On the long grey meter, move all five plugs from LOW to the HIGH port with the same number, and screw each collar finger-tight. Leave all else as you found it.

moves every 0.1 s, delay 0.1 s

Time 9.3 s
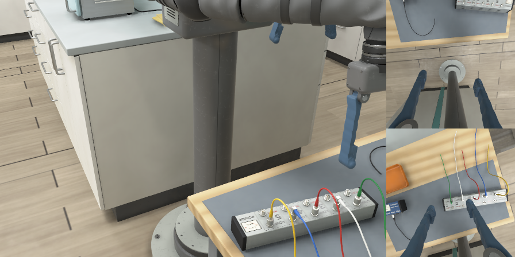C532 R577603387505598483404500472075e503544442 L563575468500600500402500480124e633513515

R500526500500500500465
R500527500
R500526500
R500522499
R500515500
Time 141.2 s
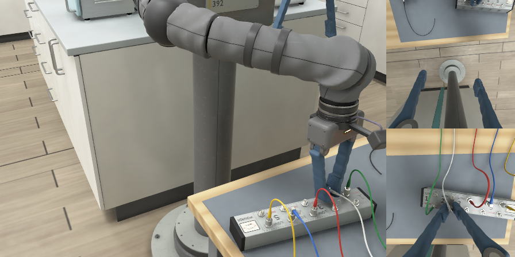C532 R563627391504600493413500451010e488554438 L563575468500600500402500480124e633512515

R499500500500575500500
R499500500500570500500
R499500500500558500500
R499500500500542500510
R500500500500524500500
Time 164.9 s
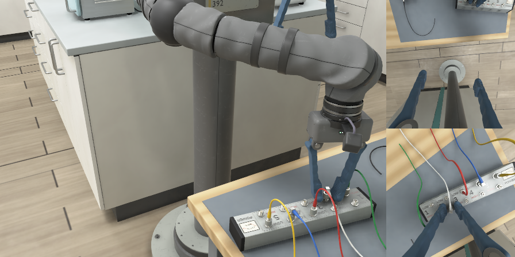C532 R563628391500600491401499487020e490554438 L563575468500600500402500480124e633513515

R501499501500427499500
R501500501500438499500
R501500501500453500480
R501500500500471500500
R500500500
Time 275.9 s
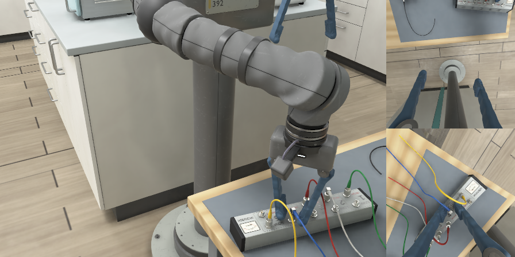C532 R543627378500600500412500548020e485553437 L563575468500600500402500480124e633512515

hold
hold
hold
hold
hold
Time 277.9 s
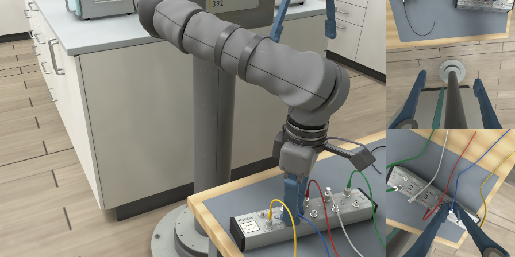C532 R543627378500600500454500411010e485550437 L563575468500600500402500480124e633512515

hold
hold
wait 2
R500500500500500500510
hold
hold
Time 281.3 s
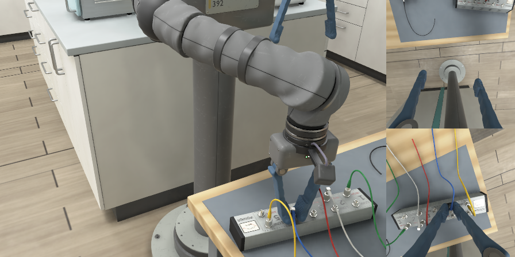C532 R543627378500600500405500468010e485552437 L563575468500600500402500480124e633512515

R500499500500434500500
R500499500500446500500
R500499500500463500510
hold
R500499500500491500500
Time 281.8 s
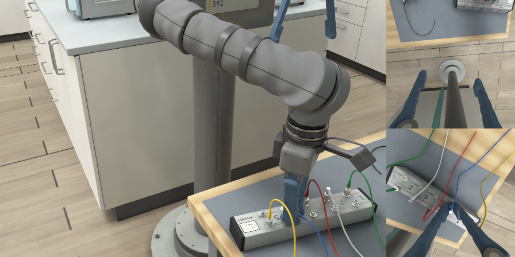C532 R543627378500600500456500410016e486550437 L563575468500600500402500480124e633512515

hold
R500500500500509500500
R500500500500528500500
R500501500500547500500
R500501500500561500500
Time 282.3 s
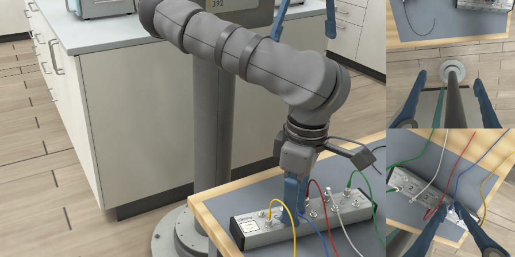C532 R543627378500600500439500421020e486550437 L563575468500600500402500480124e633512515

R499501500500568500500
R500500500500572500500
R500500500500573500500
R500500500500573500500
R500500500500566500500
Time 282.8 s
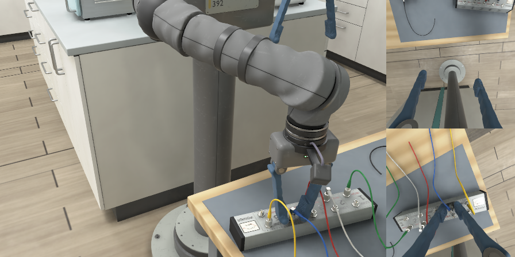C532 R543627378500600500400500493020e485551437 L563575468500600500402500480124e633512515

R500500500500554500500
R500500500500537500480
R500500500500521500500
hold
hold
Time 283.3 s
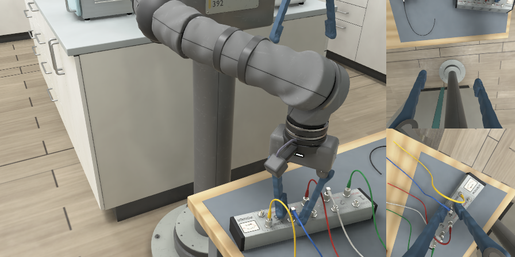C532 R543627378500600500414500552020e485552437 L563575468500600500402500480124e633512515

hold
hold
hold
hold
R500500500500490500500
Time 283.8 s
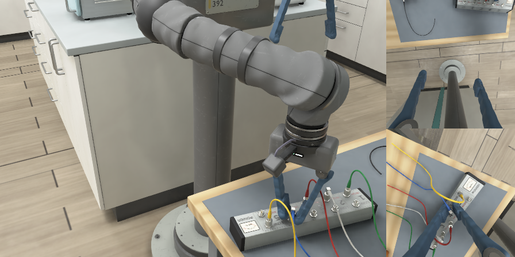C532 R543627378500600500415500552010e485553437 L563575468500600500402500480124e633512515

R500500500500472500500
R500500500500453500500
R500500500500439500500
R500500500500432500500
R500500500500428500500
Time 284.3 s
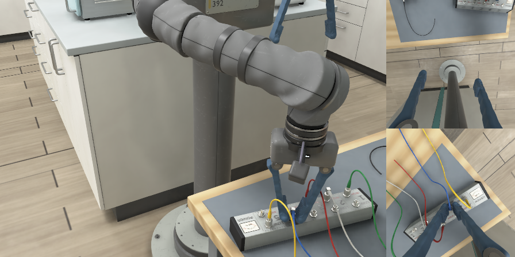C532 R543627378500600500400500506010e485552437 L563575468500600500402500480124e633512515

R500500500500427500500
R500500500499427500500
R500500500499434500500
R500500500500446500500
R500500500500463500510
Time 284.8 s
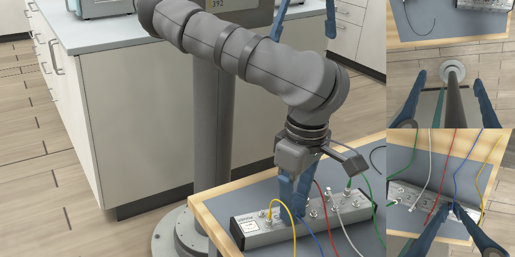C532 R543627378500600500437500423010e485550437 L563575468500600500402500480124e633512515

hold
R500500500500491500500
hold
hold
hold
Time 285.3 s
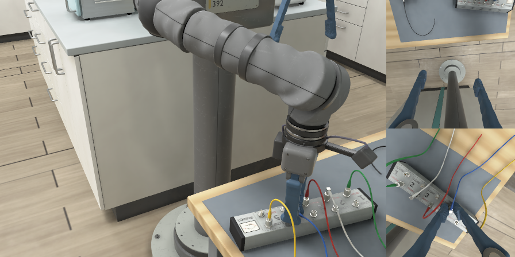C532 R543627378500600500458500409019e486550437 L563575468500600500402500480124e633512515

hold
hold
R500500500500510500500e499504500
R500500500500528500500
R500500500500547500500
R500500500500561500500
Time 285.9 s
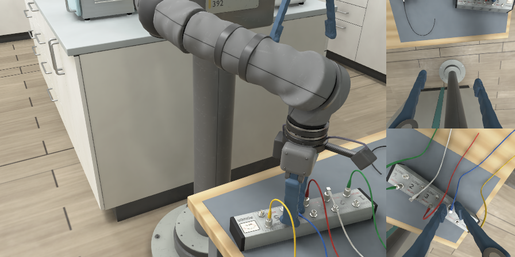C532 R543627378500600500445500417020e485551437 L563575468500600500402500480124e633512515

R500500500500568500500
R500500500500571500500
R500500500500573500500
R500500500500573500500
R500500500500566500500
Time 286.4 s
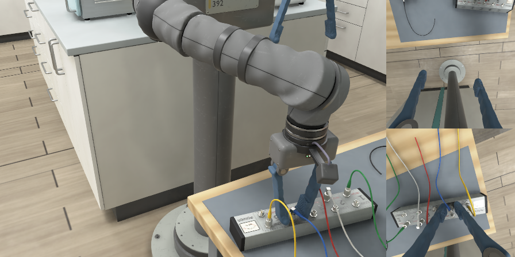C532 R543627378500600500400500493020e485552437 L563575468500600500402500480124e633512515

R500500500500554500500
R500500500500537500480
R500500500500521500500
hold
R500500500
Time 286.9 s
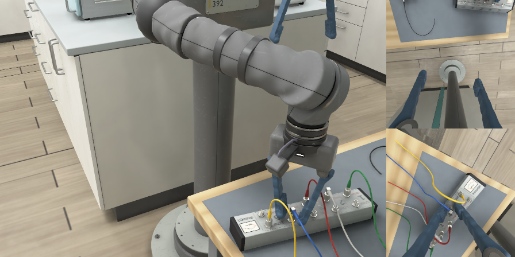C532 R543627378500600500414500551020e484553437 L563575468500600500402500480124e633512515

hold
hold
hold
hold
hold
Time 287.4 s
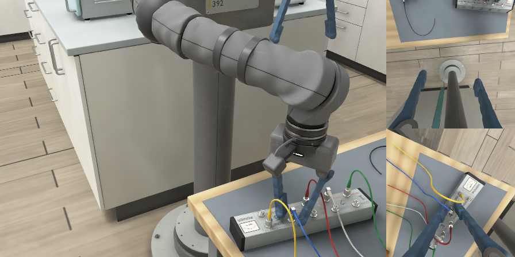C532 R543627378500600500415500552011e484553437 L563575468500600500402500480124e633512515

hold
R500500500500490500500
R500500500500472501500
R500500500500453501500
R500500500500439501500
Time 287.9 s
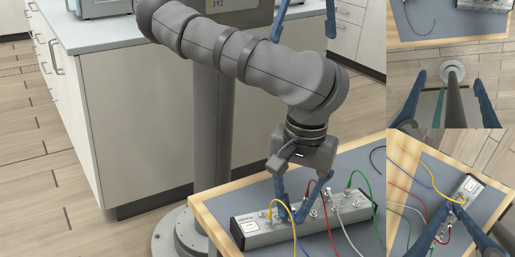C532 R543627378500600500408500539010e485552437 L563575468500600500402500480124e633512515

R500500500500432500500
R500500500500429500500
R500500500500427500500
R500500500500427500500
R500500500500434500500
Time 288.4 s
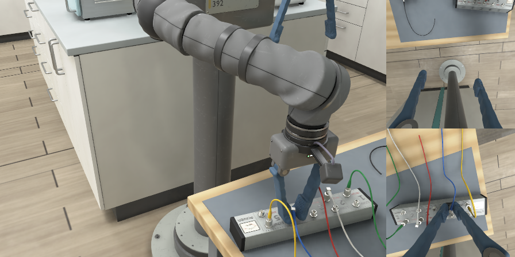C532 R543627378500600500413500450010e485550437 L563575468500600500402500480124e633512515

R500500500500446500500
R500500500500463500500
R500500500500479500500
hold
hold
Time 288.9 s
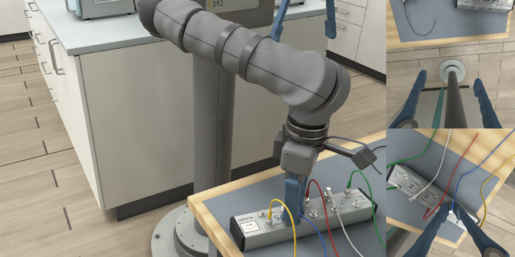C532 R543627378500600500457500410010e486550437 L563575468500600500402500480124e633512515

hold
hold
R500500500500500500510
hold
hold
hold
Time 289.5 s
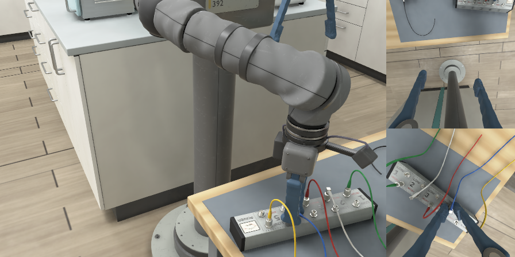C532 R543627378500600500458500409019e486550437 L563575468500600500402500480124e633512515

R500500500500503500500
R500500500500519500500
R500500500500538500500
R499501500500555500500
R499500500500565500500
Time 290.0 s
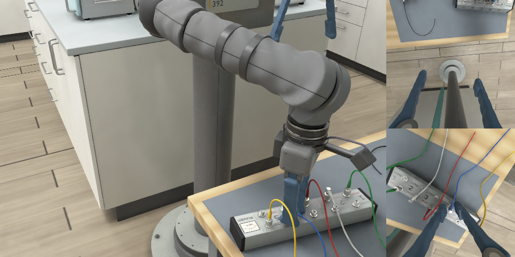C532 R543627378500600500439500421020e486550437 L563575468500600500402500480124e633512515

R500500500500570500500e498507500
R500500500500572500500
R500501500500573500500
R500501500500571500500
R500500500500560500500
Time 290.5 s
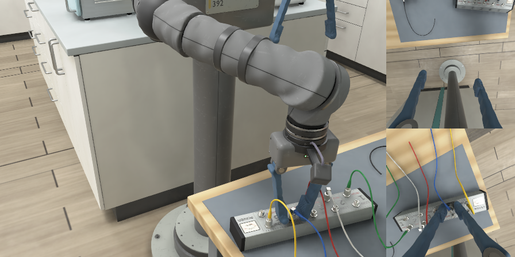C532 R543627378500600500400500503020e485552437 L563575468500600500402500480124e633512515

R500500500500546500480
R500500500500528500500
hold
hold
R500500500500502500500
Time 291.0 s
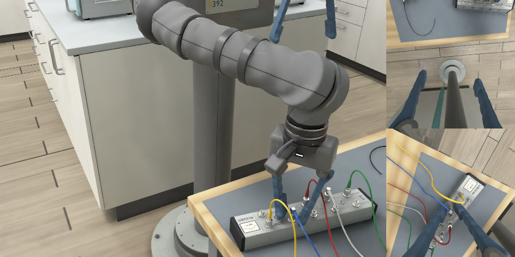C532 R543627378500600500414500551020e485553437 L563575468500600500402500480124e633512515

hold
R500500500500497500500
R500500500500481500500
R500500500500462500500
R500500500500445500500
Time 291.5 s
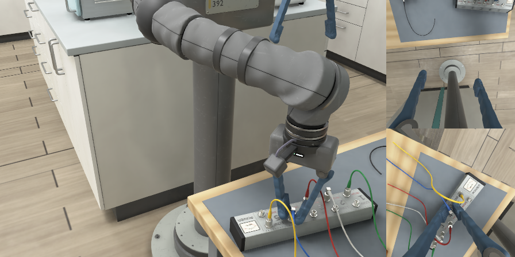C532 R543627378500600500412500548010e485553437 L563575468500600500402500480124e633512515

R500500500500435500500
R500500500500430501500
R500500500500428500500
R500500500500427500500
R500500500500429500500
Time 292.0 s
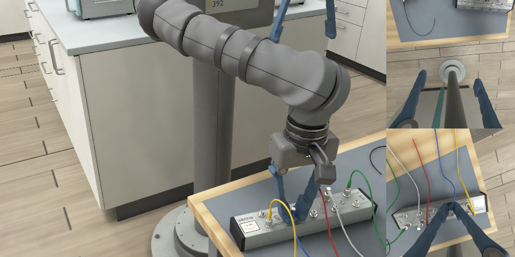C532 R543627378500600500409500459010e486551437 L563575468500600500402500480124e633512515

R500500500500440500500
R500500500500454500510
R500500500500472500500
hold
hold
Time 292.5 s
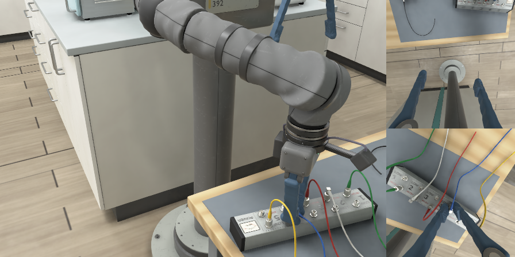C532 R543627378500600500454500411011e486550437 L563575468500600500402500480124e633512515

R500500500500501500500
R500500500500518500500
R500500500500537500500
R500500500500555500500
R500500500500566500500
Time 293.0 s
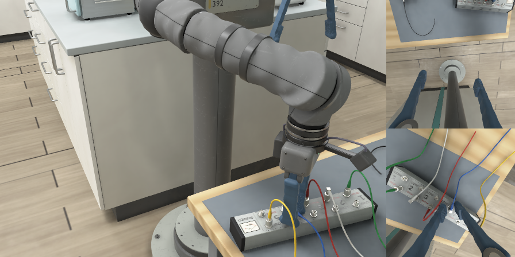C532 R543627378500600500445500416020e486550437 L563575468500600500402500480124e633512515

R500500500500571500500
R499500500500572500500
R500500500500573500500
R500500500500571500500e498508500
R500500500500560500500
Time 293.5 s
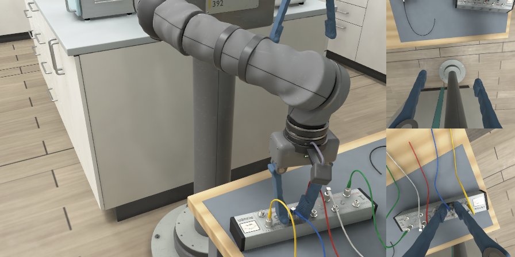C532 R543627378500600500400500493020e485551437 L563575468500600500402500480124e633512515

R500500500500546500480
R499500500500528500500
hold
hold
hold
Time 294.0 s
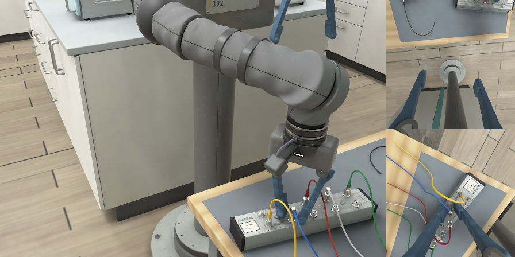C532 R543627378500600500414500551011e485553437 L563575468500600500402500480124e633512515

R500500500
R500500500500497501500
R500500500500482501500
R500500500500463500500
R500500500500445500500
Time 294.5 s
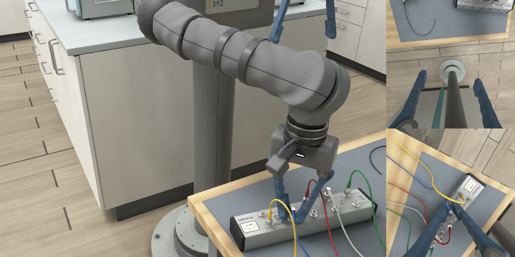C532 R543627378500600500408500539010e485553437 L563575468500600500402500480124e633512515

R500500500500435500500
R500500500500430500500
R500500500500428500500
R500500500500427500500
R500500500500429500500
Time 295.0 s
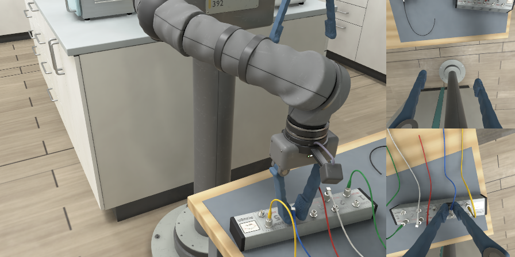C532 R543627378500600500409500459010e485551437 L563575468500600500402500480124e633512515

R500500500500440500500
R500500500500454500510
R500500500500471500500
hold
hold
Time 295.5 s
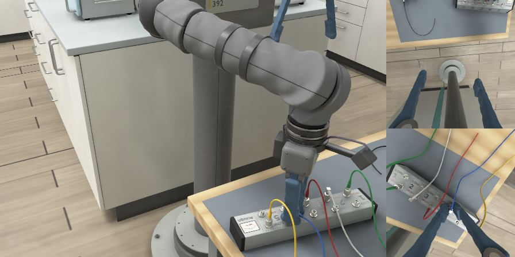C532 R543627378500600500456500410012e486550437 L563575468500600500402500480124e633512515

hold
R500500500
R500500500500503500500
R500500500500519500500
R500500500500538500500
R500500500500555500500
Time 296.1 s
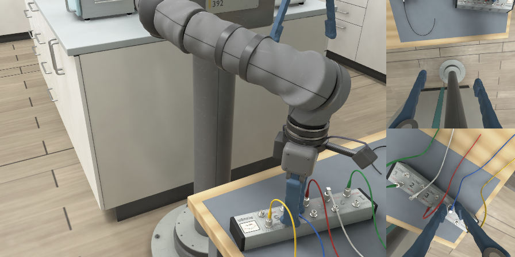C532 R543627378500600500450500413020e486550437 L563575468500600500402500480124e633512515

R500501500500565500500
R499501500500570500500
R500500500500573500500
R500500500500573500500
R500500500500571500500
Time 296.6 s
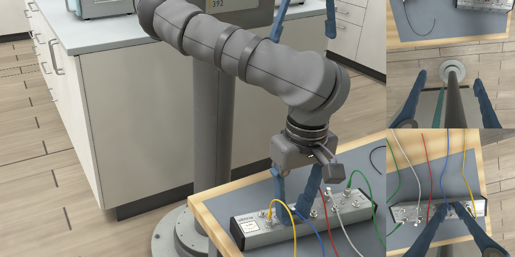C532 R543627378500600500401500484020e485552437 L563575468500600500402500480124e633512515

R500500500500560500500
R500500500500546500480
R500500500500528500500
hold
hold
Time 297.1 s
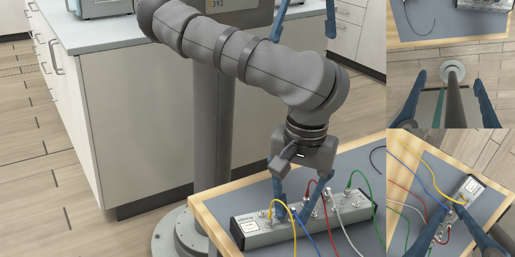C532 R543627378500600500413500550020e485552437 L563575468500600500402500480124e633512515

R500500500500502500500
hold
hold
hold
R500500500500481500500
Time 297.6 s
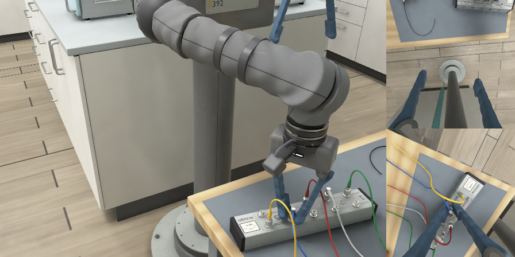C532 R543627378500600500415500552010e485552437 L563575468500600500402500480124e633512515

R500500500500462500500
R500500500500443500500
R500500500500434500500
R500500500500430500500
R500500500499428500500
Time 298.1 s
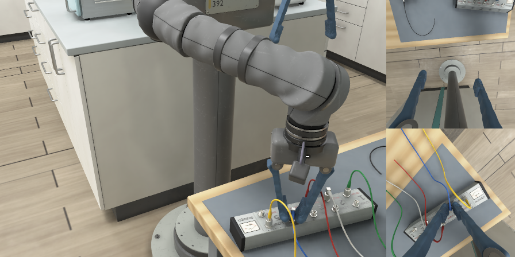C532 R543627378500600500400500506010e485552437 L563575468500600500402500480124e633512515

R500500500499427500500
R500500500499429500500
R499500500500440500500
R499500500500454500500
R500498500500472500500
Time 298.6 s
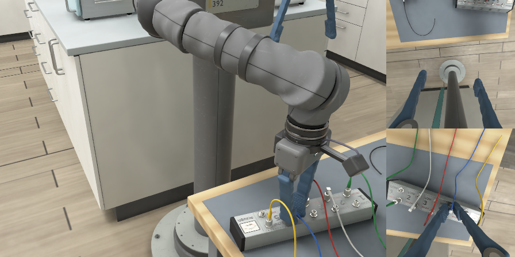C532 R543627378500600500442500418010e485550437 L563575468500600500402500480124e633512515

R500497500
R500496500
hold
hold
R500500500
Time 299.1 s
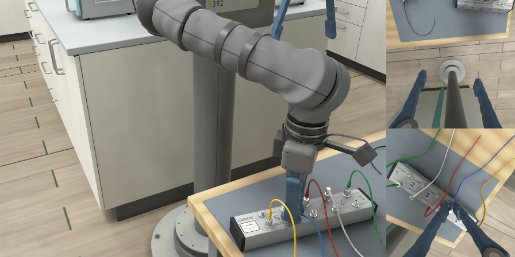C532 R543626378500600500458500409010e485549437 L563575468500600500402500480124e633512515

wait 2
R499498502
R498495504500499500500
R496494511e484498497
R495495517500498500500
R494499519
